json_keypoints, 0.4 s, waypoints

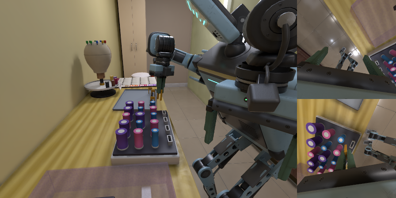R 395 -144 180, 11 5 -99, -94 -31 -12, 7. L 404 331 219, 0 0 -100, 47 -88 0, 110. Base. Camera 619 498 414, -23 -90 -38, -97 26 -2
{"right": {"points": [381.7, -149.7, 299.0, 407.0, -139.7, 181.4, 382.0, -148.0, 178.2]}, "left": {"points": [403.3, 330.6, 339.5, 434.7, 273.8, 219.4, 373.0, 388.2, 219.5]}, "base": [0.0, 0.0, 0.000]}

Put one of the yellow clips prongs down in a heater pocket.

{"right": {"points": [392.0, -3.4, 297.2, 423.8, 2.2, 181.2, 404.3, 4.2, 177.7]}, "left": {"points": [403.2, 330.8, 339.4, 434.6, 273.8, 219.4, 372.9, 388.2, 219.3]}, "base": [0.1, 0.1, 0.000]}
